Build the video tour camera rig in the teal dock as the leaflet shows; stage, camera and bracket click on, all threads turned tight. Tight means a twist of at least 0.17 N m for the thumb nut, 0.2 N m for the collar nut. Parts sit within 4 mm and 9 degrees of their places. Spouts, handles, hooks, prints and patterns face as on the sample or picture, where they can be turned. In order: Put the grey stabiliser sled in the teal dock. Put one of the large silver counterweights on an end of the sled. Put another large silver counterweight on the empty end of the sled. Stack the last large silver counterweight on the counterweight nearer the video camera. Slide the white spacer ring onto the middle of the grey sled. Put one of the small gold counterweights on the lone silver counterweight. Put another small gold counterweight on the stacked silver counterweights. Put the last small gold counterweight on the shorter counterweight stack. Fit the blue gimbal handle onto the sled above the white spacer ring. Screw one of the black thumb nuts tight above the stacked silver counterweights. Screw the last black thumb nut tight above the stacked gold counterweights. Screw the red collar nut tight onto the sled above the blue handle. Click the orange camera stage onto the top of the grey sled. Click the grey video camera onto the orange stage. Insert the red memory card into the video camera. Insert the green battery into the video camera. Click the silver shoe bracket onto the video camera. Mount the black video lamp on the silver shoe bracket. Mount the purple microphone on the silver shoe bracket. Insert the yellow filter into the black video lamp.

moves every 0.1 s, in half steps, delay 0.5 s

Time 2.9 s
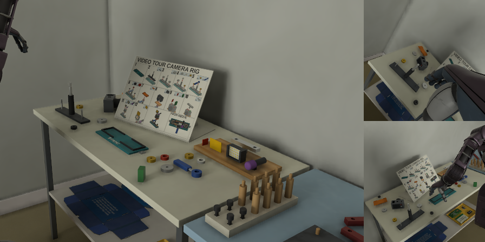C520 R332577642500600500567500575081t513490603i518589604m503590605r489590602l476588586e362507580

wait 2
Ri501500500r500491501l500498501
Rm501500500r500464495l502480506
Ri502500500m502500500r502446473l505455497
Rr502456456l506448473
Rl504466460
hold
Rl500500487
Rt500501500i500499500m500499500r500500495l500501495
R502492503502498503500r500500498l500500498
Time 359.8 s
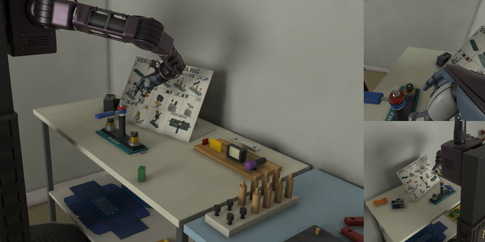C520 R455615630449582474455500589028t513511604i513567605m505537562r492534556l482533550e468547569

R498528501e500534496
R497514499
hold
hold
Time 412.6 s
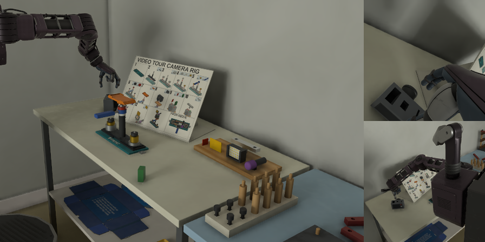C520 R412631722499600499600501505060t513503605i520575606m505576605r492534556l482533550e397555661

R497516499
R495532499t500503500i500498500m500496500
R495538499
R497530499
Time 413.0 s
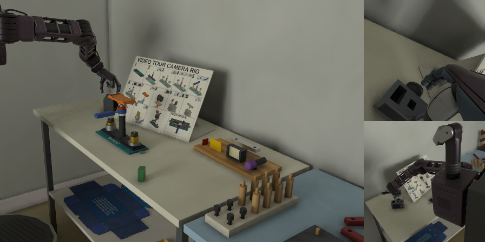C520 R413637722500600500600500502060t513503605i520575606m505576605r492534556l482533550e395560662

Ri500501500
R497506499t500512499i500495500m500494499r500500498l501500499
Rt501523497i499489499m500489498l501500498
Rt501523496i499488499m500488498r500500497
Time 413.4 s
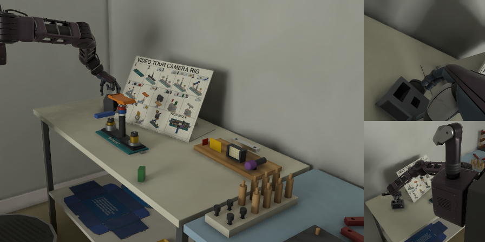C520 R412641722500600500600500502057t513504605i520575606m505574605r492534556l482533550e394562663

Rt502528492i499483498m500486497l501500498
Ri499487498m500484496r500500498l500500498
Rt503529491i499483498m500480495r500500498
Rt503529490i499483497m500479494r500500498l500500498
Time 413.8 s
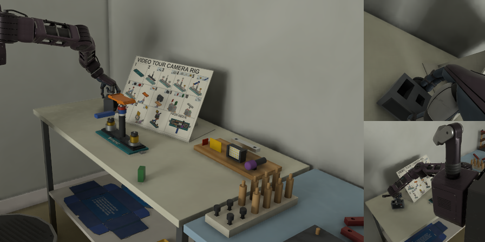C520 R413643722500600500600500502048t513511605i520573606m505570605r492534555l482533550e393565663

Rt503530490r500500498
Rm499481495r500500498l501501498
R497500499
R497484499t503532489i499486498r500501498l500501498
R496462498500498500500
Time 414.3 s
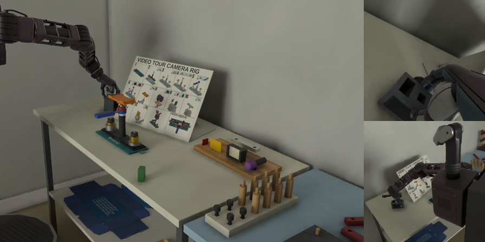C520 R413644722500600500600500502039t513516604i520568605m505567605r492534552l482533547e393565663

R495428491500490500500e532436483
R490402480500480500500e545412470
R487402471500470500500m500481494r500501499l500501499
R486418464500464500500
R485434463500460500500
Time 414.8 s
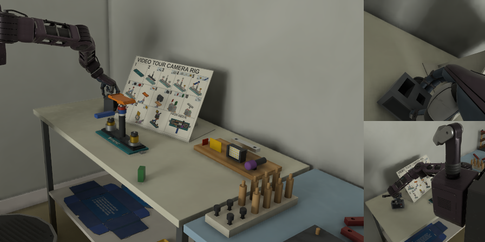C520 R412643722500600500600500502039t513515604i520566605m505566605r492534549l482534544e394565663

R484444461498458501500
R484452461498458501500
R484456461500458500500e530460442
R485460463500458500500e524460446
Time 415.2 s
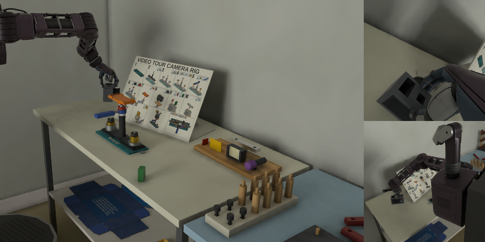C520 R411627719500600500599500514039t514515604i520567605m505566605r492535548l482534543e401550657

R484460461500458500500e523466442
R482460462500458500500e529484431
R484460461500458500500e528492427
R485460463500458500500e524490427
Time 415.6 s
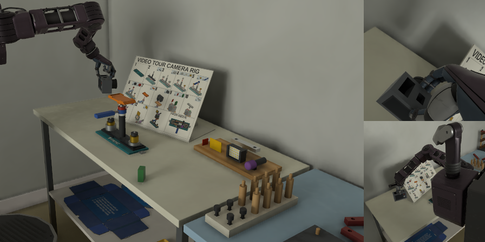C520 R409616712500600500591500541039t514515604i520567605m505566605r492535547l482535543e409540646

R485460463498460501500e516484434
R483460464498460501500e512480434
R482460462500458500500
R484460461500458500500e511496428
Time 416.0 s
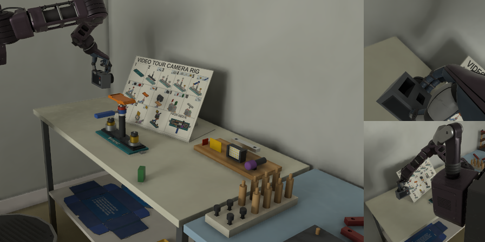C520 R406609704500600500576499565039t514515604i520567605m505566605r492535547l482535543e415534634

R485460463500460500500e511504428
R485460463500458500500e505498434
R485462463500458500500
R484464461500458500500
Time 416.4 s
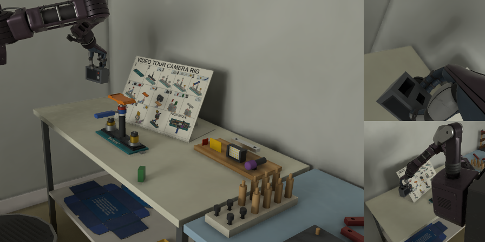C520 R403601697500600500555500584039t514515604i520567605m505566605r492535547l482535543e418531621

R485464463500460500500
R485466463500460500500t501531489r499501499e498508445
R484470465499460498500e499516452
R485478467499462498500
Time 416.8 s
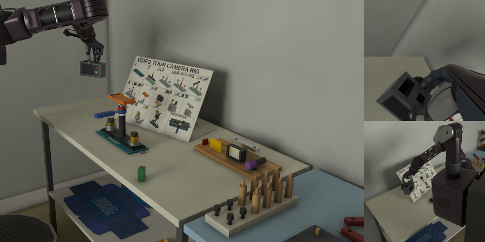C520 R400594689500600501529499596039t514515604i520567605m505566605r492535547l482535543e419531607

R488488472500468500500
R492494484500480500500
R494498494
hold
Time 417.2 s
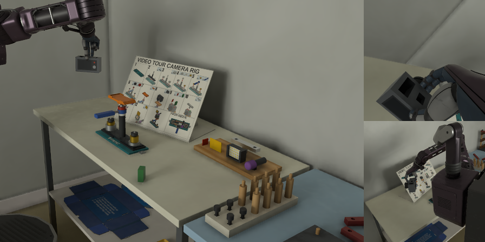C520 R397587682500600501501499600039t513515604i520567605m505566605r492536547l482535543e419530596

hold
hold
B500498500
B499494502
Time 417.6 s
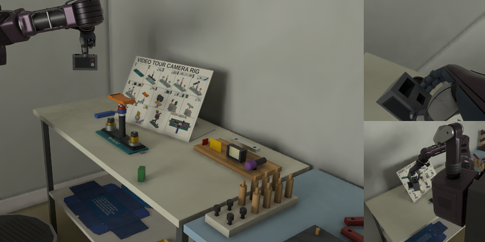C520 R395584676500600501480499598039t513515604i520566605m505566605r491536547l482535543e419533590

B498488504
B498481506
B497474508
B496468509
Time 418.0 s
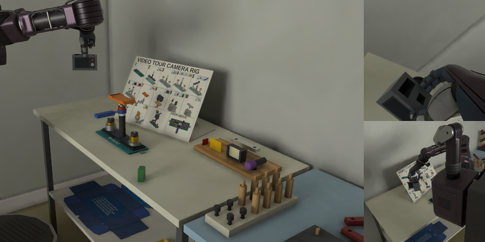C520 R395584676500600501479499598039t513515604i520566605m505566605r491536547l482535543e419533590

B495462511
B495457513
B495454514
Rt503531490m499480493 B494449515
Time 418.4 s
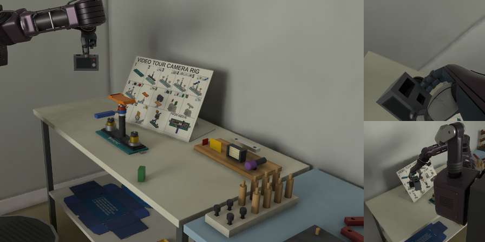C520 R398584674500600501478500598039t513515604i520566605m505566605r491536547l482535543e422533587

B494445516
R499498498 B494443517
B493440518
B493439519
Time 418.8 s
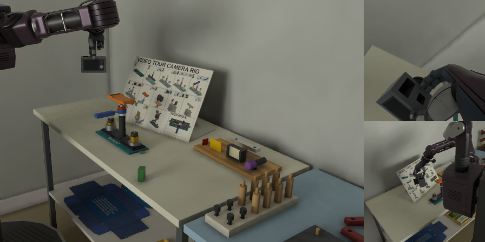C520 R408584666500600501475499597039t513515604i520566605m505566605r491536547l482535543e435533580

B493438519
B493439518
B493438518
B494440518
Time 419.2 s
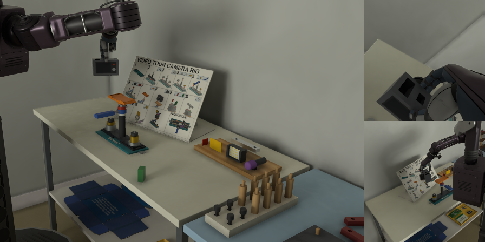C520 R422584655500600501470499595039t513515604i520566605m505566605r491536547l482535543e454533571

B494442518
B494445517
B494448516
B494452515
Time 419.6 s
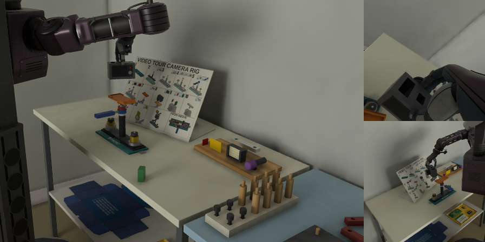C520 R440584643500600501465499594039t513515604i520566605m505566605r491536547l482535543e476533561

B494457513
B495462511
B496468509
B497473508
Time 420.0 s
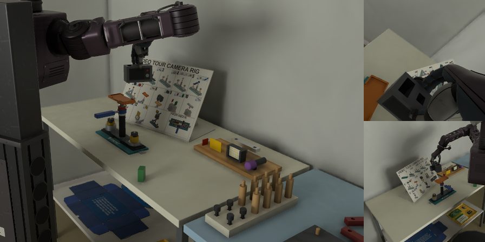C520 R457584633500600501460499592039t513515604i520566605m505566605r491536547l482535543e497533553

B498480506
B499486504
B499492502
hold
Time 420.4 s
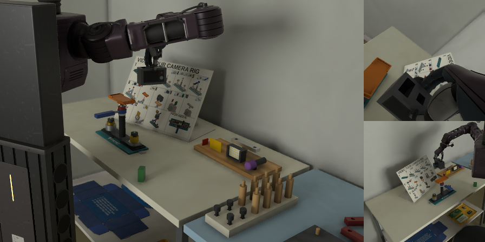C520 R470584625500600501456499590039t513515604i520566605m505566605r491536547l482535543e514533548

hold
hold
hold
hold
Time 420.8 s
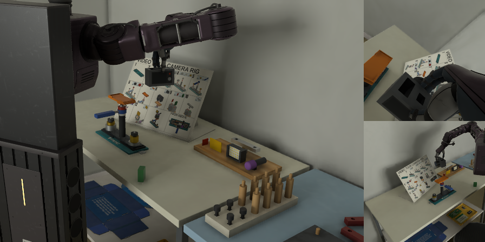C520 R477584622500600501455499589039t513515604i520566605m505566605r491536547l482535543e522533545

hold
hold
hold
R492484495500492500500t501531490
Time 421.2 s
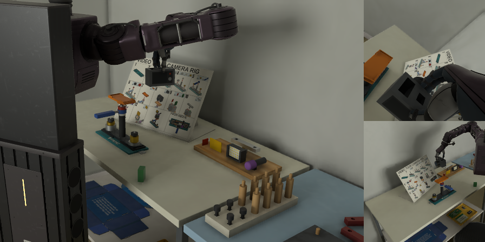C520 R477584622500600501454499589039t513515604i520566605m505566605r491536547l482535543e522533545

R484472489500484500500
R475476482500474500500
R468490477500466500500
R466500474500462500500
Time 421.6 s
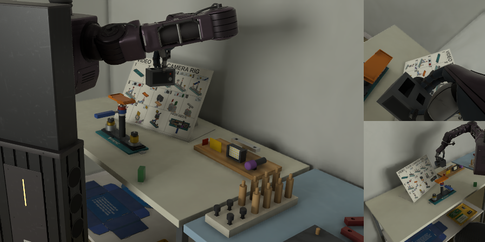C520 R477584622500600501454499589039t513515604i520566605m505566605r491536547l482535543e522533545

R466506474500462500500
R466508474500462500500
R465508477500462500500
R465508477500460500500
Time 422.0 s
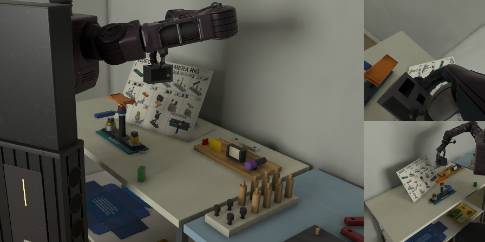C520 R474581620500600501444499583039t513515604i520566605m505566605r491536547l482535543e522532544

R466508478498460501500e496498521
R465508481498462501500
R466508486500462500500
R468510489500462500500
